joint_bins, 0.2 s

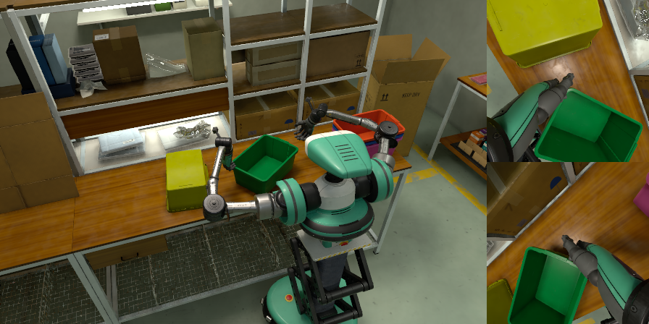R joints 113 44 -90 96 -79 67 -54, 567 -38 219, 4 86 -50, 46 -46 -76, 0, tips 64 96 80, 23 81 105, 5 84 111, -13 79 106, -32 68 91. L joints 121 85 -93 112 -79 80 -52, 492 305 212, 36 -77 -54, -12 -61 79, 0, tips 64 -95 80, 23 -80 104, 5 -84 111, -13 -78 106, -32 -69 91. Torso joints 216. Base. Camera -890 660 1401, 73 -21 -65, -29 -96 -3

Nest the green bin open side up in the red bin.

116 111 132 91 140 132 79 0 128 128 128 128 128 128 128 128 128 128 128 128 128 128 128 126 139 129 153 116 134 169 0 128 128 128 128 128 128 128 128 128 128 128 128 128 128 128 128 128 128 128
